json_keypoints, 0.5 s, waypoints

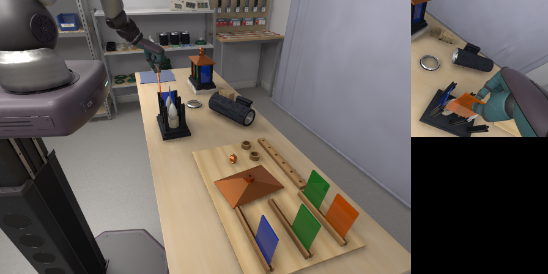R 239 477 272, 5 1 -100, 98 18 5, 0, tips 15 40 124, 16 55 126, 7 45 65, -10 41 58, -22 41 53. Base. Camera 367 -487 578, 7 82 -56, 100 -8 1
{"arm": {"points": [233.4, 475.6, 391.5, 229.4, 475.6, 271.1, 249.1, 479.1, 272.1], "thumb": [14.8, 40.2, 124.5], "index": [16.2, 54.8, 125.6], "middle": [6.5, 44.9, 64.6], "ring": [-10.3, 41.4, 57.8], "little": [-21.7, 40.8, 52.8]}, "base": [0.0, 0.0, 0.000]}

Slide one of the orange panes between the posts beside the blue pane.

{"arm": {"points": [233.8, 473.9, 391.8, 229.8, 473.8, 271.4, 249.5, 477.4, 272.4], "thumb": [15.7, 46.9, 122.1], "index": [17.2, 48.1, 123.3], "middle": [6.5, 44.9, 64.4], "ring": [-10.6, 41.7, 57.7], "little": [-21.2, 40.8, 52.7]}, "base": [-0.1, 0.0, 0.000]}
